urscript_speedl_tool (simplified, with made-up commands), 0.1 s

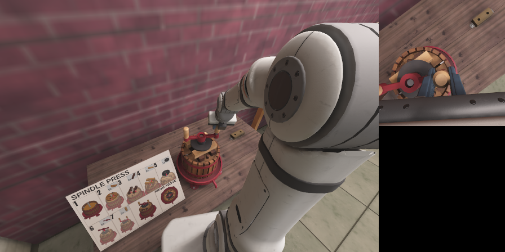R 137 487 508, 1 91 42, 100 0 -2, 23. Base. Camera 833, 0 69 73, 100 0 0

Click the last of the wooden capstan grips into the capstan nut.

speedl(in_tool([-0.019, 0.000, 0.023, 0.00, 0.00, 0.00]), a=5)
rq_move(255)
set_base([0.000, 0.000, 0.00])
